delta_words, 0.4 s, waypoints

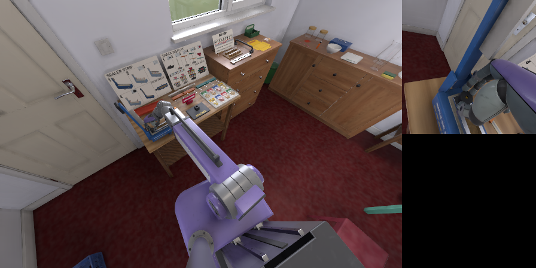R -331 739 523, -7 99 -10, -98 -5 18, 20, tips 16 29 122, 23 64 122, 6 64 122, -8 29 64, -17 31 57. Base. Camera 831, 0 84 55, 100 0 0

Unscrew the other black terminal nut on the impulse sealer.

R left 1 down 1 away 2 cw 11 open 3t500499500i500502500m500502500r500500498l501500501 B500499500
